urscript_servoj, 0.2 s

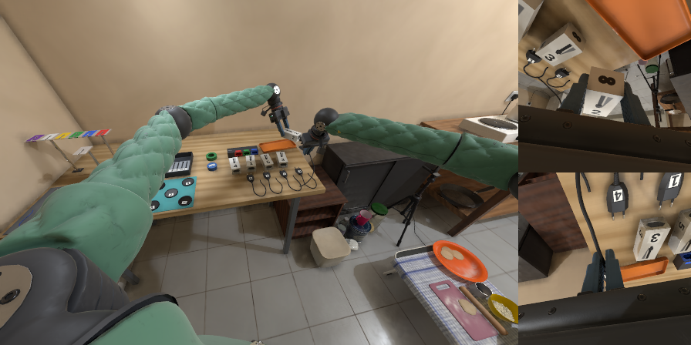R joints 89 22 -92 93 -105 67 -143, 869 96 98, 32 25 -91, -59 80 1, 5. L joints 87 35 -86 61 115 -86 -81, 982 233 122, -14 -47 -87, 96 -29 0, 44. Torso joints 577. Camera 146 35 546, 71 30 -64, 39 -92 0
servoj([1.5556, 0.3916, -1.6027, 1.6152, -1.8382, 1.1765, -2.4976]) # right
rq_move(243) # right
servoj([1.5220, 0.6043, -1.4936, 1.0696, 2.0134, -1.5025, -1.4166]) # left
rq_move(153) # left
set_torso([0.577])

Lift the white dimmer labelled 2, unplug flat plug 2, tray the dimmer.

servoj([1.5448, 0.3622, -1.6123, 1.5692, -1.8345, 1.1781, -2.5152]) # right
rq_move(253) # right
servoj([1.5084, 0.6547, -1.4888, 1.1242, 1.9878, -1.4125, -1.2688]) # left
rq_move(176) # left
